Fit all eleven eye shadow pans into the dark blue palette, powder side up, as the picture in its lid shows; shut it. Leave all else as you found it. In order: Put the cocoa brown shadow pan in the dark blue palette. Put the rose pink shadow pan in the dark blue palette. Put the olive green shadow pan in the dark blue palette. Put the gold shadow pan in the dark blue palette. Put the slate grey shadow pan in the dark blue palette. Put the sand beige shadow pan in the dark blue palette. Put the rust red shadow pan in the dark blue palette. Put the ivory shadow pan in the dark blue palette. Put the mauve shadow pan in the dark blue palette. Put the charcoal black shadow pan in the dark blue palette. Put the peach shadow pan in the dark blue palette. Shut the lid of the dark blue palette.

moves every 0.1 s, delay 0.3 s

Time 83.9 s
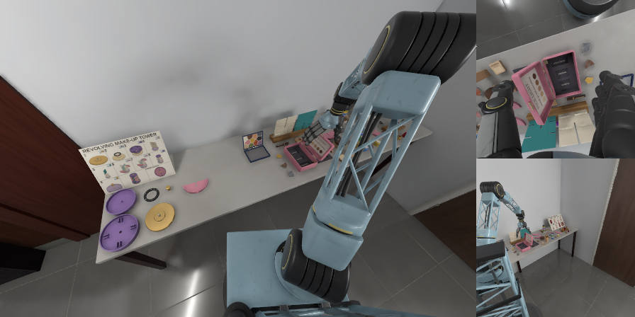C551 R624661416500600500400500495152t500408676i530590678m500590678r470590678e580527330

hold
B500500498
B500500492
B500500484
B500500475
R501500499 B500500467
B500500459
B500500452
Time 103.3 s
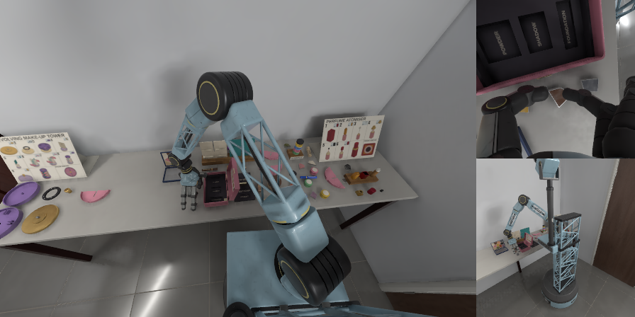C551 R442717361517597482482485403023t500476658i530625657m500522660r470625657e493556347

R502502499500499499500
hold
hold
R501500500
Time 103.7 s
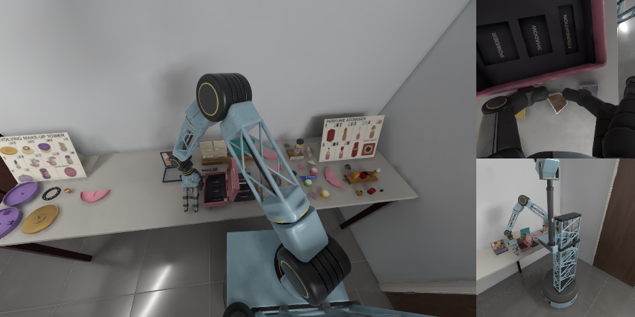C551 R444719360519597482486484402023t500476658i530625657m500522660r470625657e493557347

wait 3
R500501500
R500503500
R501504501
R501505501
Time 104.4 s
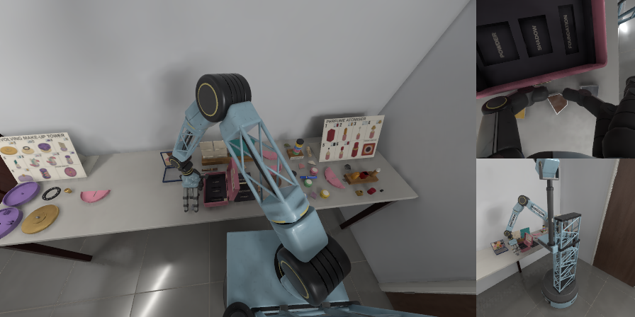C551 R444719360519597482485485402023t500476658i530625657m500522660r470625657e492558347

R501505501
R501505501
R500504501
R500504500
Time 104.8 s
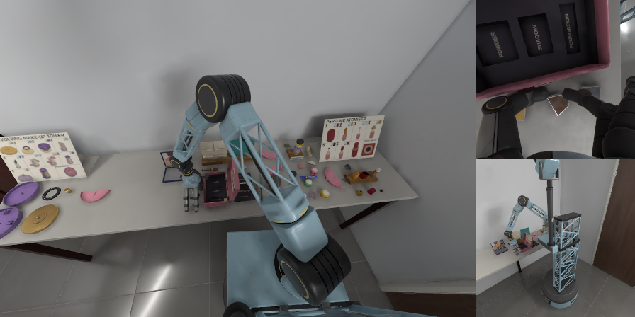C551 R444720361519597482485485402023t500476658i530625657m500522660r470625657e492559348

R500503499
R501503499
R501503500
R500503500
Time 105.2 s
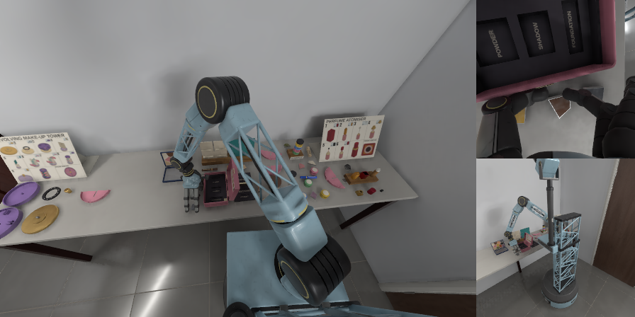C551 R444723361519597482485485402023t500476658i530625657m500522660r470625657e491560348

R500502500
R500502500
R499502499
R497501499
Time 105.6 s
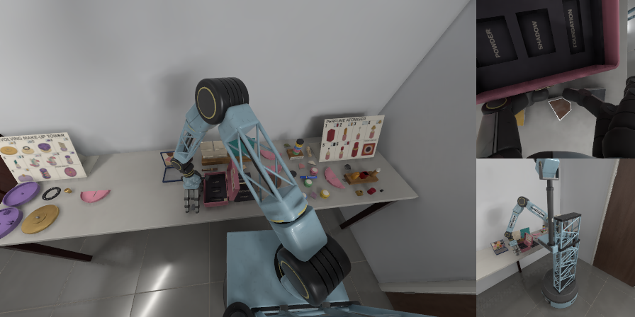C551 R444724361519597482485485402023t500476658i530625657m500522660r470625657e491561349

R500500500
hold
hold
Rt500499501
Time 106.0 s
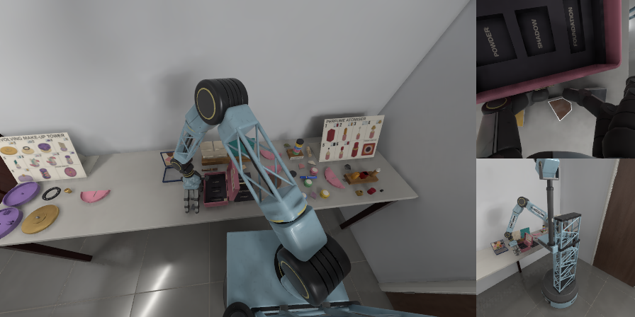C551 R444724361519597482485485402023t500476657i530625657m500522660r470625657e490562349

hold
hold
R494501497
R488501495
R483501494t500499501
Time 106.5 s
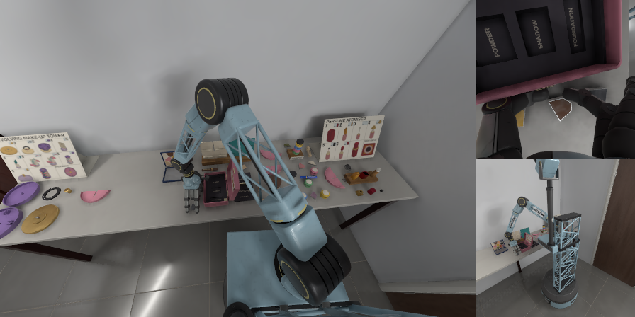C551 R444724361519597482485485402023t500476658i530625657m500522660r470625657e491561349

R483501495
R483501495
R484501495
R489501496
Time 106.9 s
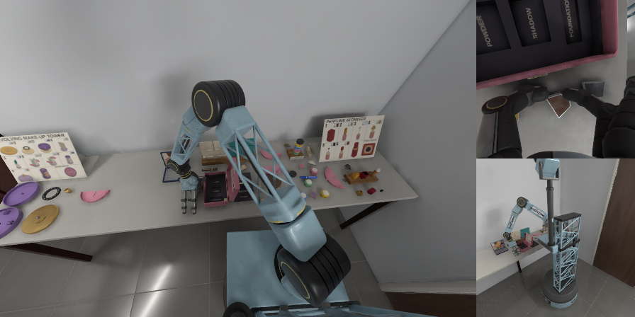C551 R440724359519597482485485402023t500476658i530625657m500522660r470625657e488562348

hold
hold
hold
R502501500t500498501
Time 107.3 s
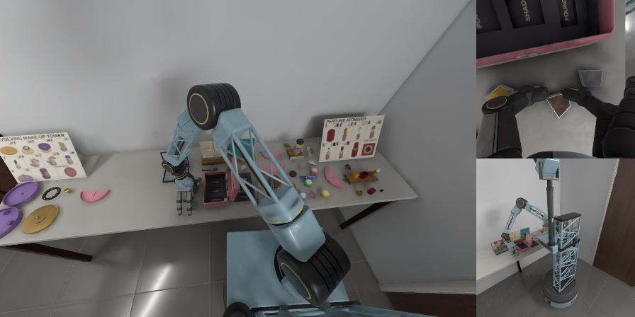C551 R435724358519597483485485402023t500476658i530625657m500522660r470625657e485564347

R503500501
R503494501
R502489501
R501490500t500500501
Rt500501500
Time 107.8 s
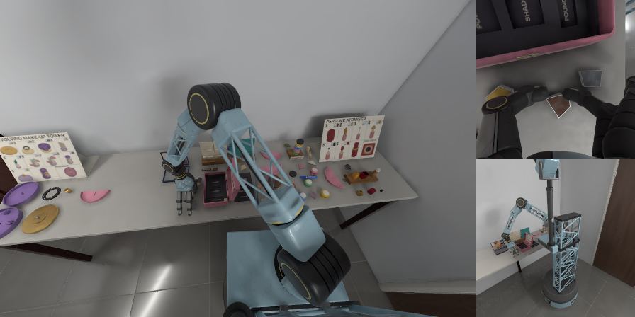C551 R435724358519597483486485402023t500476658i530625657m500522660r470625657e486564347

R500499500t500501499
hold
hold
hold
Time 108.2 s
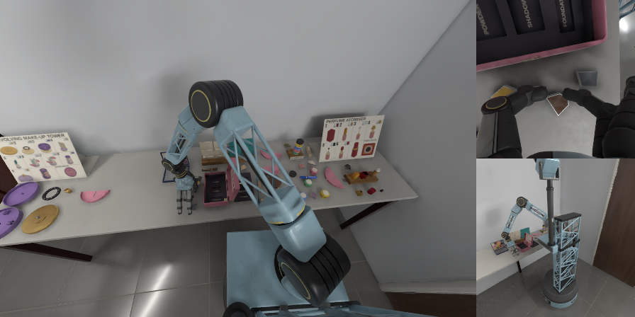C551 R435721358519597482486485402024t500475659i530625657m500522660r470625657e487562346

hold
R500496500500501500500t500496500m500504500
R499491500500504501500t500493500m500507500
R497485501501511503500t500490501m500510500
R495482501503519505500t500490501m500510500
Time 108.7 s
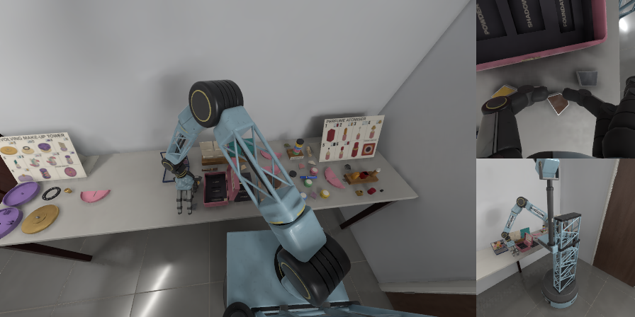C551 R435721358519597482485485402023t500476658i530625657m500522660r470625657e487562346

R493485502505529508500
R491492502506535509500t500496500
R491503503506535509500
R492511502505530507500
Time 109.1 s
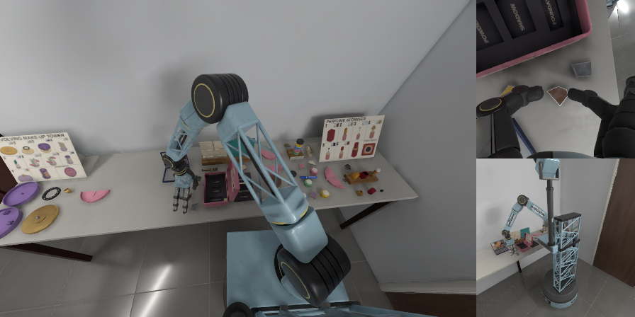C551 R434715358511598482468486406044t500466658i530625657m500533660r470625657e490557345

R494514501504521505500
R497511500502512503500
R499506500501505501500
R500502500
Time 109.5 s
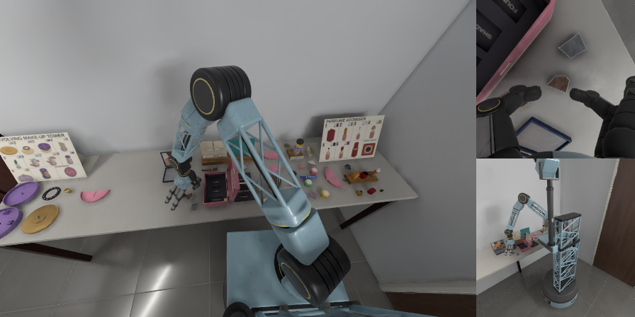C551 R430717359493599489431487429049t500463658i530625657m500535660r470625657e492551341

hold
hold
hold
hold
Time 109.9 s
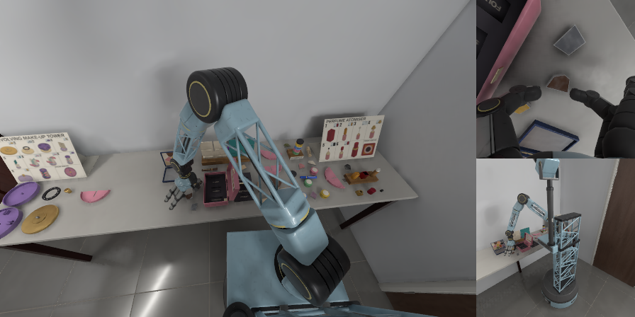C551 R429719359491599491426487434049t500463658i530625657m500535660r470625657e489552340

hold
R500501499
R500503498
R500505497
R499505498
R499505498
R499505498
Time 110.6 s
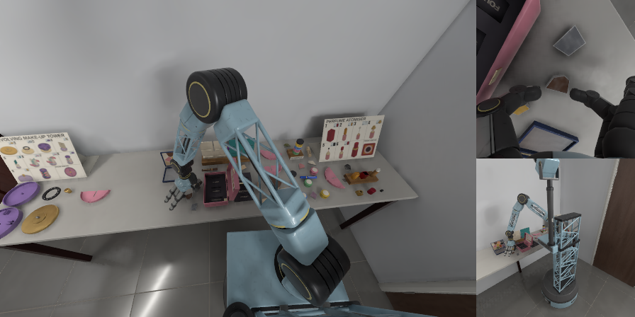C551 R429720359491599491426487434049t500463658i530625657m500535660r470625657e489552340

R500505498
R500504499
R500503501
R499503502
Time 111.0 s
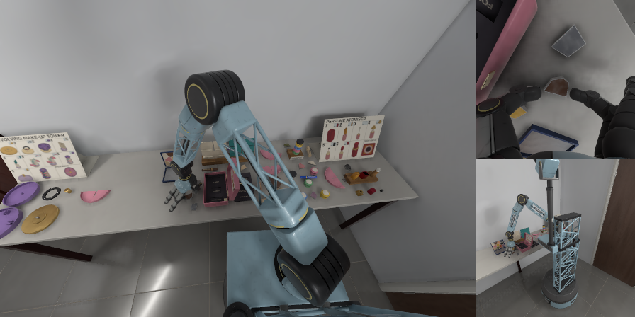C551 R428722358491599491426487434049t500463658i530625657m500535660r470625657e488554340

R499503502
R499503501
R499503501
R500500500
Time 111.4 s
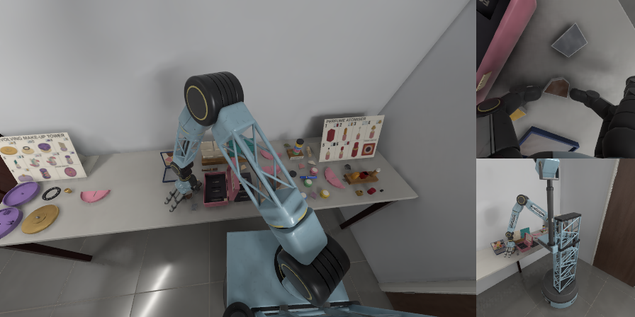C551 R428724359491599491426487434049t500463658i530625657m500535660r470625657e487555341

hold
hold
hold
hold
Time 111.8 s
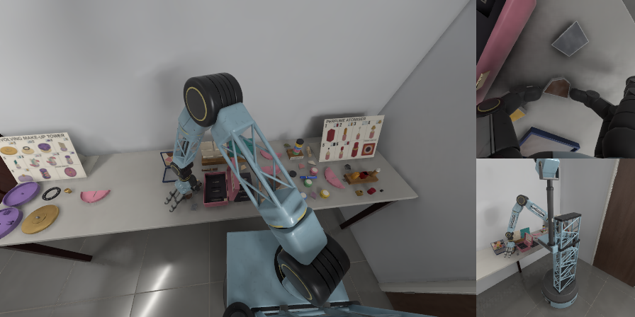C551 R428724359491599491426488434048t500463658i530625657m500535660r470625657e486556341

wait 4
Rt500503500m500496500
Rt500504500m500495500
Rt500504500m500495500
Rm500495500
Rt500502499m500498499
Rt500504499i500494505m500496498r500494505
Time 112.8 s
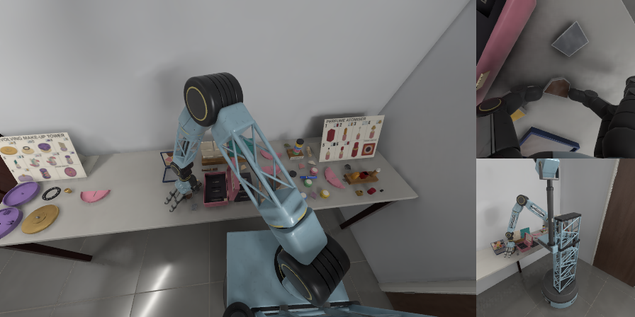C551 R428724359491599491426487434043t500466658i530625657m500532660r470625657e487555341

R500499500i500493506r500493506
R499495501i500492506r500492506
R495489506500501500500i500492506m500496499r500492506
R489481514500503500500i500492506r500492506
R481477525500505500500i500493505r500493505
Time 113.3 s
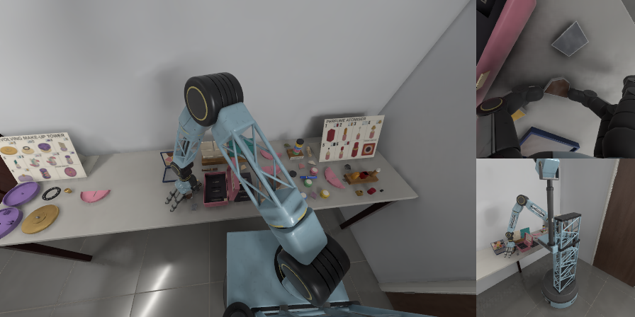C551 R428724359491599491426487434041t500467658i530620660m500531660r470620660e487555341

R473476535500507500500i500492505r500492505
R466480543500509500500
R462487549500510500500
R460495551500510500500
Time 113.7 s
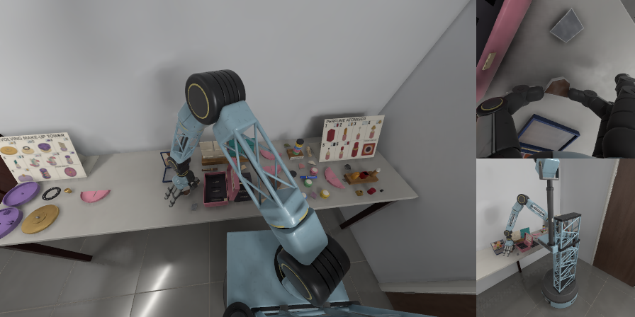C551 R424718364491599492424487436040t500468658i530611667m500531660r470611667e488553340

R460503551500510500500
R464509546501509501500
R471513538501508501500
R479513527501506501500
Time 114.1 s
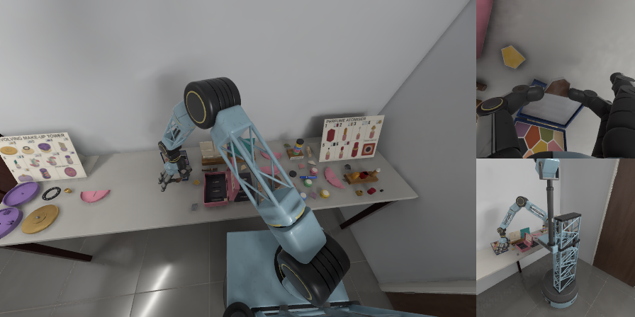C551 R409712383490599492416488447040t500468658i530606670m500531660r470606670e484561344

R488511516
R494508507501502501500
R499503502
hold
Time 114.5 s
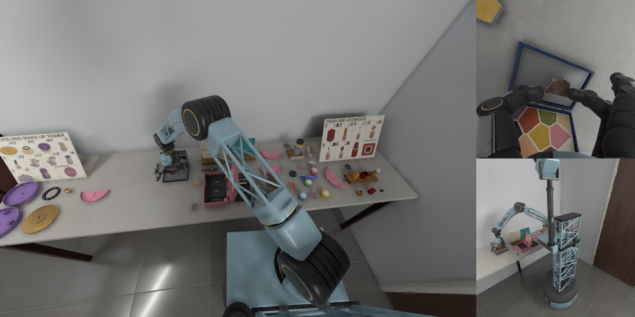C551 R397716399489599493411488457040t500468658i530606670m500531660r470606670e477576348

hold
hold
hold
hold
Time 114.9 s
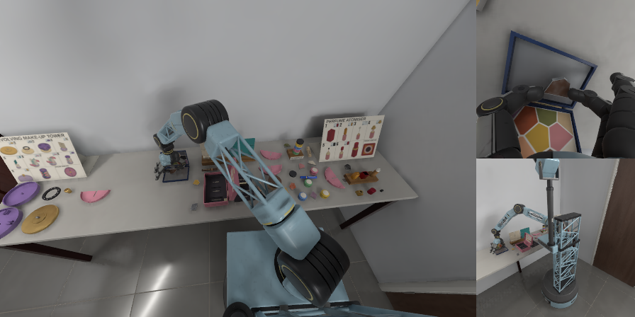C551 R395718400489599494410487458040t500468658i530606670m500531660r470606670e476579349

hold
R500501501500500501500
R500501503500500502500
R501503504500500503500
R501504502
R501506500
R499506499
